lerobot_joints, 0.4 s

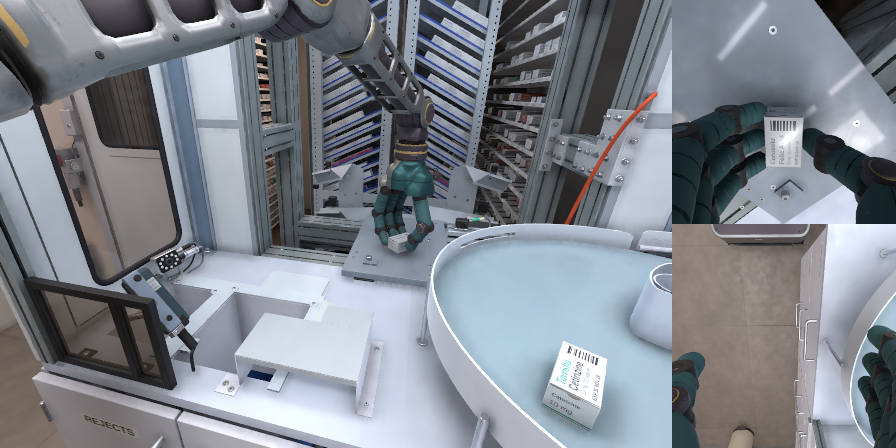R joints -21 41 16 88 -30 67 -40, 640 127 300, 0 0 -100, 0 100 0, 202, tips 0 -119 232, 37 116 235, 0 116 235, -37 116 235. L joints 66 47 -1 53 -8 62 72, 364 998 65, 0 0 -100, 71 -70 -1, 40, tips 0 35 231, 37 -34 234, 0 -34 234, -37 -34 235. Torso joints 68. Camera 382 153 449, -23 89 -38, 97 25 0
{"right_j1.pos": -20.9, "right_j2.pos": 41.1, "right_j3.pos": 16.1, "right_j4.pos": 88.5, "right_j5.pos": -29.6, "right_j6.pos": 66.7, "right_j7.pos": -40.2, "right_grip.pos": 100, "right_thumb_x.pos": 0.0, "right_thumb_y.pos": -119.0, "right_thumb_z.pos": 232.1, "right_index_x.pos": 36.8, "right_index_y.pos": 116.4, "right_index_z.pos": 234.7, "right_middle_x.pos": 0.0, "right_middle_y.pos": 116.4, "right_middle_z.pos": 234.7, "right_ring_x.pos": -36.8, "right_ring_y.pos": 116.4, "right_ring_z.pos": 234.7, "left_j1.pos": 65.7, "left_j2.pos": 47.0, "left_j3.pos": -1.1, "left_j4.pos": 52.9, "left_j5.pos": -8.3, "left_j6.pos": 61.6, "left_j7.pos": 71.7, "left_grip.pos": 20, "left_thumb_x.pos": 0.0, "left_thumb_y.pos": 35.1, "left_thumb_z.pos": 231.1, "left_index_x.pos": 36.8, "left_index_y.pos": -33.5, "left_index_z.pos": 234.4, "left_middle_x.pos": 0.0, "left_middle_y.pos": -33.6, "left_middle_z.pos": 234.5, "left_ring_x.pos": -36.8, "left_ring_y.pos": -33.6, "left_ring_z.pos": 234.5, "t1.pos": 68.3}

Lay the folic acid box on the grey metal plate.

{"right_j1.pos": -20.9, "right_j2.pos": 41.1, "right_j3.pos": 16.1, "right_j4.pos": 88.5, "right_j5.pos": -29.6, "right_j6.pos": 66.7, "right_j7.pos": -40.2, "right_grip.pos": 100, "right_thumb_x.pos": 0.0, "right_thumb_y.pos": -119.0, "right_thumb_z.pos": 232.1, "right_index_x.pos": 36.8, "right_index_y.pos": 116.3, "right_index_z.pos": 234.7, "right_middle_x.pos": 0.0, "right_middle_y.pos": 116.3, "right_middle_z.pos": 234.7, "right_ring_x.pos": -36.8, "right_ring_y.pos": 116.3, "right_ring_z.pos": 234.7, "left_j1.pos": 65.7, "left_j2.pos": 47.2, "left_j3.pos": -1.2, "left_j4.pos": 53.8, "left_j5.pos": -8.3, "left_j6.pos": 60.5, "left_j7.pos": 71.8, "left_grip.pos": 13, "left_thumb_x.pos": 0.0, "left_thumb_y.pos": 24.6, "left_thumb_z.pos": 228.0, "left_index_x.pos": 36.9, "left_index_y.pos": -27.6, "left_index_z.pos": 232.3, "left_middle_x.pos": 0.0, "left_middle_y.pos": -27.4, "left_middle_z.pos": 232.2, "left_ring_x.pos": -36.9, "left_ring_y.pos": -27.3, "left_ring_z.pos": 232.2, "t1.pos": 68.3}
